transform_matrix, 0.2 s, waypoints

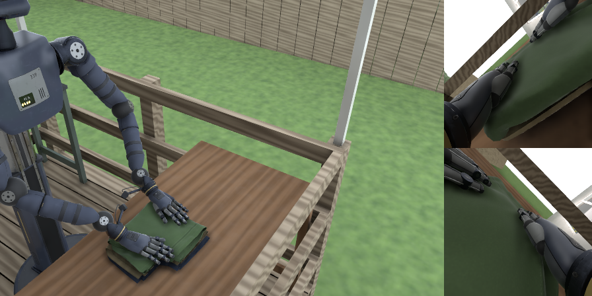R 590 -10 1, 28 8 -96, 92 27 29, 29, tips 56 104 74, 26 144 97, 4 153 102, -18 145 97, -40 122 86. L 537 168 -6, 37 -5 -93, -91 15 -38, 30, tips 56 -104 74, 27 -144 96, 4 -153 102, -18 -145 98, -40 -124 84. Base. Camera 1322 -720 1224, -42 69 -59, 85 53 2
right matrix: -0.286 0.916 0.281 0.590 0.958 0.275 0.079 -0.010 -0.005 0.291 -0.957 0.001; gripper: 0.029; thumb: 0.056 0.104 0.074; index: 0.026 0.144 0.097; middle: 0.004 0.153 0.102; ring: -0.018 0.145 0.097; little: -0.040 0.122 0.086
left matrix: -0.159 -0.914 0.372 0.537 -0.987 0.150 -0.055 0.168 -0.006 -0.376 -0.927 -0.006; gripper: 0.030; thumb: 0.056 -0.104 0.074; index: 0.027 -0.144 0.096; middle: 0.004 -0.153 0.102; ring: -0.018 -0.145 0.098; little: -0.040 -0.124 0.084
base: 0.000 0.000 0.000

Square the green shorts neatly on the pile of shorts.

right matrix: -0.285 0.917 0.279 0.591 0.958 0.274 0.079 -0.009 -0.005 0.290 -0.957 -0.001; gripper: 0.030; thumb: 0.056 0.105 0.074; ring: -0.018 0.144 0.098; little: -0.039 0.122 0.086
left matrix: -0.159 -0.915 0.370 0.537 -0.987 0.149 -0.055 0.168 -0.005 -0.374 -0.927 -0.007; gripper: 0.029; thumb: 0.056 -0.103 0.075; index: 0.027 -0.143 0.097; middle: 0.004 -0.154 0.102; little: -0.040 -0.125 0.084
